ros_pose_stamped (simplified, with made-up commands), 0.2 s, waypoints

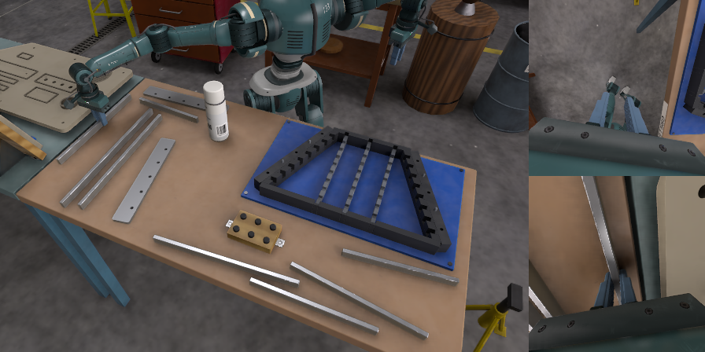R -84 -771 16, -1 1 -100, -78 -63 0, 12. L 325 246 209, 0 0 -100, 38 -92 -1, 28. Base. Camera 1159 -727 936, -58 31 -75, 47 88 0
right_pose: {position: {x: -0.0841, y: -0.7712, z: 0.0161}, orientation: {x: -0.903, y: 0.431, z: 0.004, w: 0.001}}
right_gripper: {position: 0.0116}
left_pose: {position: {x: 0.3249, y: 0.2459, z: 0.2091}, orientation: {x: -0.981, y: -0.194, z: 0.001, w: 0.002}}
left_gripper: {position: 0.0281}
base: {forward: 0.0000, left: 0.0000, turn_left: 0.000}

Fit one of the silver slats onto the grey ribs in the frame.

right_pose: {position: {x: -0.0839, y: -0.7708, z: 0.0346}, orientation: {x: -0.903, y: 0.431, z: 0.003, w: 0.001}}
right_gripper: {position: 0.0000}
base: {forward: 0.0000, left: 0.0001, turn_left: 0.000}
